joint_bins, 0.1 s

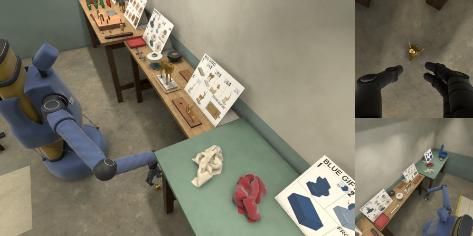R joints 84 67 -122 98 -54 -7 -89, 610 -568 128, -1 -1 -100, -88 -47 1, 52, tips 0 -38 177, 15 36 178, -15 36 179. Torso joints 187. Base. Camera 465 -1420 1773, 25 64 -72, 94 -35 2

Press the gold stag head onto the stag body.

124 129 133 125 128 131 153 57 128 129 127 128 128 128 128 128 127 128 128 128 128
